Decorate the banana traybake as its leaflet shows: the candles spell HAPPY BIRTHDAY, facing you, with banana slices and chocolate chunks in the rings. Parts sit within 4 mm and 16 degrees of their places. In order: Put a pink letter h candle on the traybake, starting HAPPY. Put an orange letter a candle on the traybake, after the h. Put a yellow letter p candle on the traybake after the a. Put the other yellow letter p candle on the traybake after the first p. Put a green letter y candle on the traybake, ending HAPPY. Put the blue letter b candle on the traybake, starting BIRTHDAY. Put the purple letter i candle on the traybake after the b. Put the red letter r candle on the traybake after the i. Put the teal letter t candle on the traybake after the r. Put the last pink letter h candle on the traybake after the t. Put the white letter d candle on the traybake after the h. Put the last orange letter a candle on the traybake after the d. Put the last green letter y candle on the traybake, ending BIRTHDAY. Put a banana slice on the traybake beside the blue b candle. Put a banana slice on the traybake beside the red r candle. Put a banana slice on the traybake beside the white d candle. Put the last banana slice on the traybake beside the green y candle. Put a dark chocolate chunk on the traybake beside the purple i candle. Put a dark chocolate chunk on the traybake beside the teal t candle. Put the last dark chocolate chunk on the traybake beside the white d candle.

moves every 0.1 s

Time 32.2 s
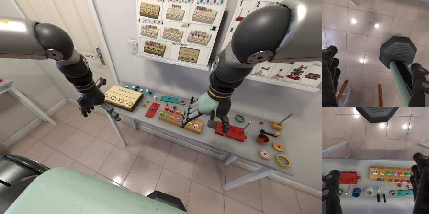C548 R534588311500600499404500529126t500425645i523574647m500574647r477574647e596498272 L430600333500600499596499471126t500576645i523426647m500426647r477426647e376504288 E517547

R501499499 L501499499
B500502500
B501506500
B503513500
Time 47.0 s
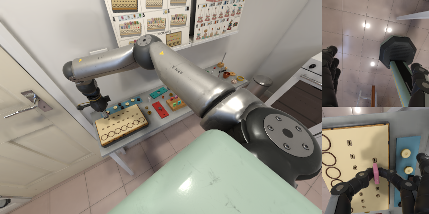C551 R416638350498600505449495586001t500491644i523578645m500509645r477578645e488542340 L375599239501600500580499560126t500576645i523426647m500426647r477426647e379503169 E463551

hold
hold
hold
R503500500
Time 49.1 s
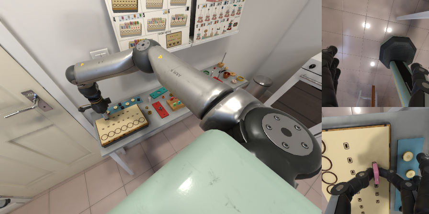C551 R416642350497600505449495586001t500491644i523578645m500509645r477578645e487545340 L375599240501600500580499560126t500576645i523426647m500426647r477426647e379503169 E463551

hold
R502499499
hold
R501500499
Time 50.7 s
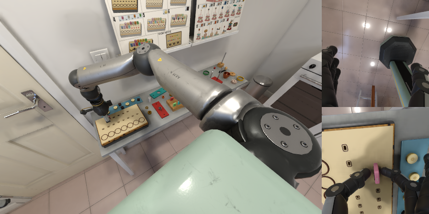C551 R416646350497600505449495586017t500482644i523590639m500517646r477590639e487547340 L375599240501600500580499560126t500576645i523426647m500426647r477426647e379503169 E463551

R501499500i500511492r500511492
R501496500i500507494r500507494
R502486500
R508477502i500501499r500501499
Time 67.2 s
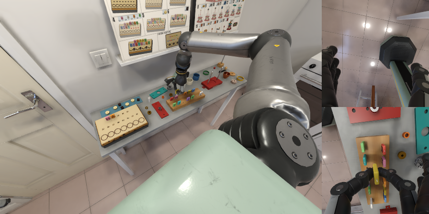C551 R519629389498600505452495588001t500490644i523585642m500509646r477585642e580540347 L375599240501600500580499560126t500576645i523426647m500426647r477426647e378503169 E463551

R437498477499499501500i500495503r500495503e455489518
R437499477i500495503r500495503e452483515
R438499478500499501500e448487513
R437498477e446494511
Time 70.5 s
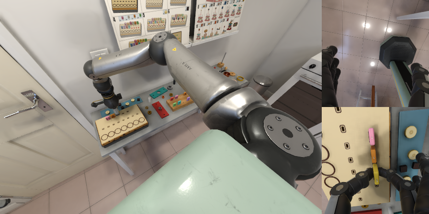C551 R429642358498600505449495586001t500490644i523578645m500509646r477578645e500542348 L375599239501600500580499560126t500576645i523426647m500426647r477426647e379503169 E463551

R501500500
R499501503
R500501502
R502501499
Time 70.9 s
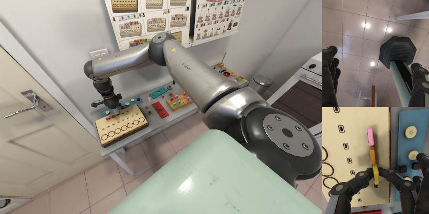C551 R429642358498600504449495586001t500490644i523578645m500509646r477578645e499543347 L375599239501600500580499560126t500576645i523426647m500426647r477426647e379503169 E463551

hold
hold
hold
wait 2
R501498499
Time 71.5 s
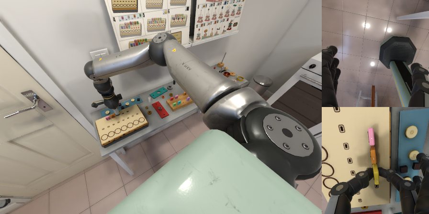C551 R429642358498600504449495586001t500490644i523578645m500509646r477578645e499543348 L375599239501600500580499560126t500576645i523426647m500426647r477426647e379503169 E463551

hold
hold
hold
R502503499
R502507499t500518491m500468480
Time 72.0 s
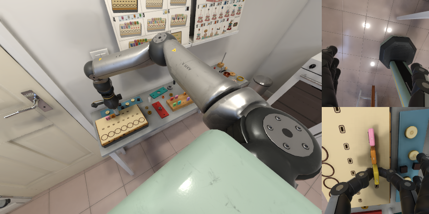C551 R429643358498600505449495586001t500490644i523578645m500509646r477578645e499543348 L375599239501600500580499560126t500576645i523426647m500426647r477426647e379503169 E463551

R502508499t500506497m500488495
R502507499t500499500m500500501
R502505499m500501500
hold
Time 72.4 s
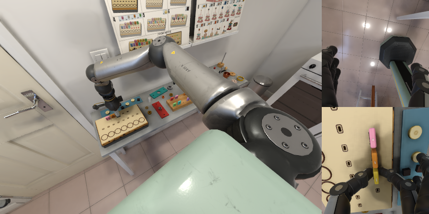C551 R429646357498600504449495586005t500488644i523578645m500511648r477578645e499545347 L375599239501600500580499560126t500576645i523426647m500426647r477426647e379503169 E463551

R501500500t500499500m500500499
Rt500497500i500502499m500502499r500502499
Rt500492500i500509496m500506499r500509496
Rt500492500i500513493m500506499r500513493
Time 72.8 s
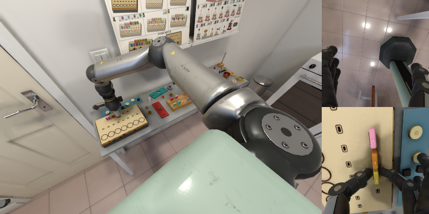C551 R429646358498600504449495586010t500486644i523581643m500514646r477581643e499545348 L375599239501600500580499560126t500576645i523426647m500426647r477426647e379503169 E463551

Rt500495500i500514492m500504500r500514492
Rt500498501i500513491r500513491
Ri500511492r500511492
R502494500i500508494r500508494
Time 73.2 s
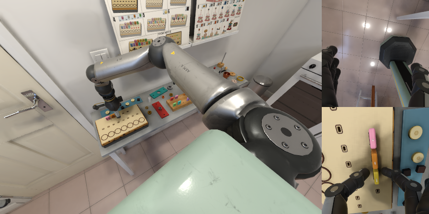C551 R429646358498600504449495586019t500481645i523597634m500518646r477597634e499545347 L375599239501600500580499560126t500576645i523426647m500426647r477426647e379503169 E463551

R502483500i500505496r500505496
R509476503
R530478512e527483511
R548484521i500502498r500502498e544485517
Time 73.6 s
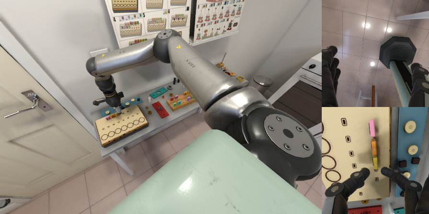C551 R435638360498600505449495586019t500481645i523600631m500518646r477600631e506540350 L375599240501600500580499560126t500576645i523426647m500426647r477426647e380503169 E463551

R559492526e551492517
R562498527e554496514
R560499527e553499510
R560499527500501500500e551499506
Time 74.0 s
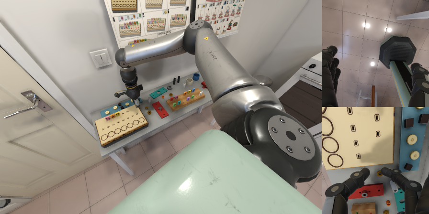C551 R460636372497600505449494586019t500481645i523600631m500518646r477600631e530537356 L375599239501600500580499560126t500576645i523426647m500426647r477426647e379503168 E463551

R561500526e550498502
R561499526500501499500
R560499527
R560500527500501500500
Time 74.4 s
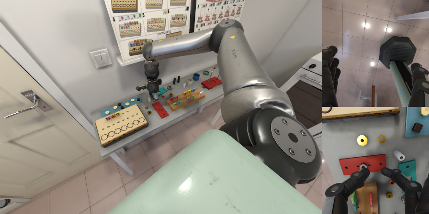C551 R486636384497600505451495587019t500481645i523600631m500518646r477600631e552537356 L375599239501600500580499560126t500576645i523426647m500426647r477426647e379503169 E463551

R561500527500501500500
R560499526e535502491
R561499527e531500490
R560499527500501500500
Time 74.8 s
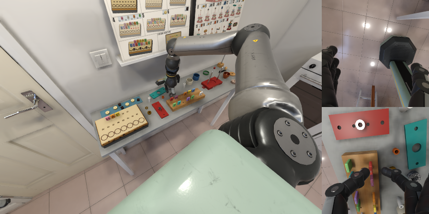C551 R512636396497600505451495587019t500481645i523600631m500518646r477600631e570538351 L375599240501600500580499560126t500576645i523426647m500426647r477426647e378503169 E463551

R561500526
R560500526
R559502526
R552506523501501499500
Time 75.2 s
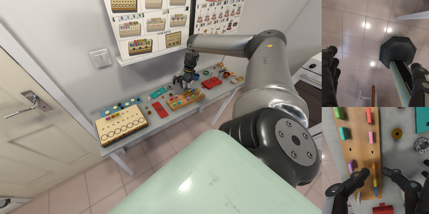C551 R539637408497600504452495588019t500481645i523600631m500518646r477600631e581541347 L375599240501600500580499560126t500576645i523426647m500426647r477426647e378503169 E463551

R537511515
R522512509
R509506503
hold
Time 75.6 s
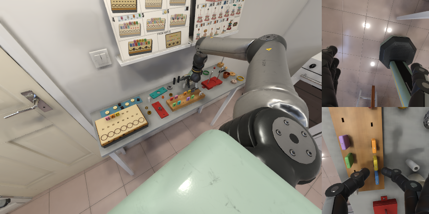C551 R550642413497600504453495588019t500481645i523600631m500518646r477600631e582544346 L375599240501600500580499560126t500576645i523426647m500426647r477426647e378503169 E463551

hold
hold
hold
hold
R498499498
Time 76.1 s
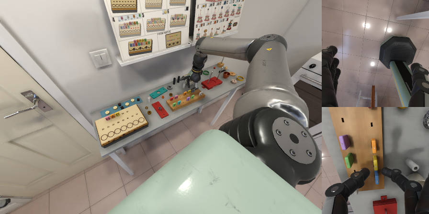C551 R550641413497600505453495588019t500481645i523600631m500518646r477600631e582544346 L375599240501600500580499560126t500576645i523426647m500426647r477426647e378503169 E463551

hold
hold
hold
R500510499
